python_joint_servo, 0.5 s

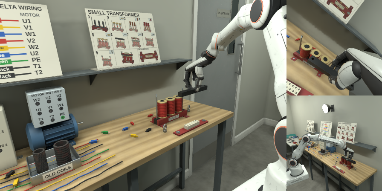R joints 33 28 78 17 57 -72, 701 -286 1035, -1 0 -100, 99 14 -1, 22, tips 22 46 176, 34 89 178, 9 89 178, -14 60 80, -31 59 72. Torso joints 496. Camera -58 477 1300, 84 -47 -27, -49 -87 -4
arm.servo_j([0.568, 0.496, 1.368, 0.290, 0.986, -1.252])
arm.gripper.move(0.022)
arm.move_thumb(0.022, 0.046, 0.176)
arm.move_index(0.034, 0.089, 0.178)
arm.move_middle(0.009, 0.089, 0.178)
arm.move_ring(-0.014, 0.060, 0.080)
arm.move_little(-0.031, 0.059, 0.072)
torso.move(0.496)

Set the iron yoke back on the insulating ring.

arm.servo_j([0.392, 0.449, 1.324, 0.163, 0.985, -0.996])
arm.gripper.move(0.007)
arm.move_thumb(0.026, 0.082, 0.162)
arm.move_index(0.031, 0.070, 0.171)
arm.move_middle(0.008, 0.071, 0.170)
arm.move_ring(-0.014, 0.060, 0.079)
arm.move_little(-0.030, 0.059, 0.072)
